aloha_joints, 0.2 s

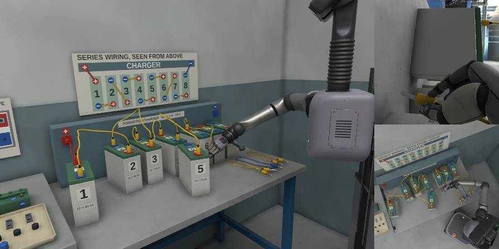R joints 79 78 74 97 -10 -26 -143, 522 -239 66, 66 15 -73, 9 96 27, 2, tips 13 29 104, 13 51 105, 5 37 59, -9 34 52. Torso joints 701. Base. Camera 244 927 503, 31 -92 -22, -95 -31 -4
[1.380, 1.360, 1.288, 1.696, -0.167, -0.456, -2.492, 0.03, 0.013, 0.029, 0.104, 0.013, 0.051, 0.105, 0.005, 0.037, 0.059, -0.009, 0.034, 0.052, 0.701, 0.000, 0.000, 0.000]

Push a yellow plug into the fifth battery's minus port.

[1.632, 1.445, 1.216, 1.820, -0.488, -0.494, -2.105, 0.00, 0.014, 0.037, 0.102, 0.015, 0.043, 0.103, 0.005, 0.037, 0.056, -0.009, 0.034, 0.051, 0.701, 0.000, 0.000, 0.000]
